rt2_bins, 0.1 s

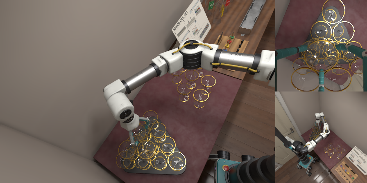R 618 -30 253, 0 1 -100, -94 33 0, 80, tips 0 -45 199, 41 24 199, -40 24 199. Base. Camera 388 194 1069, 29 -47 -83, -95 -23 -20

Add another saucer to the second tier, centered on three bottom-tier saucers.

0 128 128 127 128 128 128 159 128 128 128 128 128 128 128 128 128 128 128 128
